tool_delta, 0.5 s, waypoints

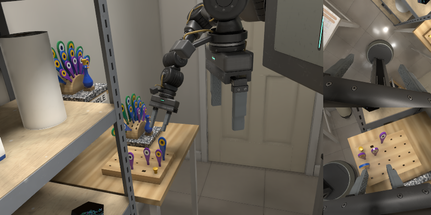R -55 499 1016, -35 85 -39, -86 -12 51, 45. L 109 223 505, 0 100 0, -14 0 99, 110. Base. Camera 663, -3 38 92, 100 8 0

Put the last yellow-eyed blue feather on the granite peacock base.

R498468517521509490500 L500500500 B500500500
